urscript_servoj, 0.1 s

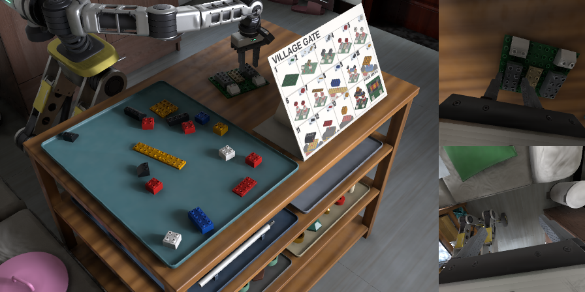R joints 44 97 -23 128 -73 103 -144, 281 -370 952, 0 0 -100, 0 -100 0, 110. L joints 88 122 101 48 83 84 -94, -403 536 820, 0 0 -100, 97 -26 0, 40. Torso joints 302. Base. Camera 606 1448 1691, -51 -54 -67, -71 70 -2
servoj([0.7623, 1.6919, -0.3989, 2.2297, -1.2703, 1.8017, -2.5153]) # right
rq_move(0) # right
servoj([1.5371, 2.1279, 1.7614, 0.8380, 1.4471, 1.4595, -1.6486]) # left
rq_move(161) # left
set_torso([0.302])
set_base([0.000, 0.000, 0.0000])

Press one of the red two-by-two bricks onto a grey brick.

servoj([0.7607, 1.6873, -0.3966, 2.2293, -1.2727, 1.8052, -2.5126]) # right
servoj([1.4582, 2.0075, 1.7634, 0.9924, 1.4798, 1.5175, -1.7509]) # left
